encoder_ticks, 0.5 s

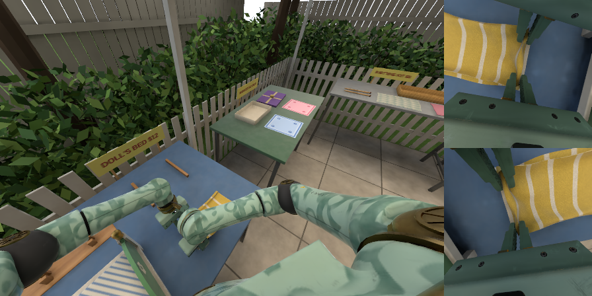R joints 43 16 -89 100 67 -100 89, 300 -9 852, 9 4 -100, 46 -89 0, 8. L joints 61 13 -96 67 113 -83 -77, 375 33 853, -35 -17 -92, -46 89 1, 10. Torso joints 455. Base. Head -22 43. Camera 109 -31 1498, 68 -27 -68, -37 -93 0
2539,2232,1038,3182,2809,910,3061,8,2738,2196,957,2812,3333,1106,1174,10,455,0,0,2048,1799,2536

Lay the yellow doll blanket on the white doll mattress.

2660,2318,1075,3357,3010,776,3157,5,2852,2173,980,2878,3435,1007,1298,6,455,0,0,2048,1798,2535
